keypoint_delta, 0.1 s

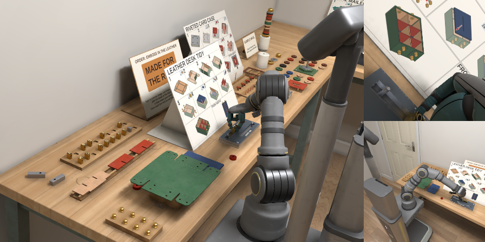R 298 853 1648, 2 100 7, -86 -1 52, 4, tips 13 27 105, 14 50 106, 6 38 53. Base. Camera 887, 6 46 89, 99 -12 0

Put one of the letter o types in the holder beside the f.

R500499499503501498495501503t500498500i500500500m500499501 B500500500
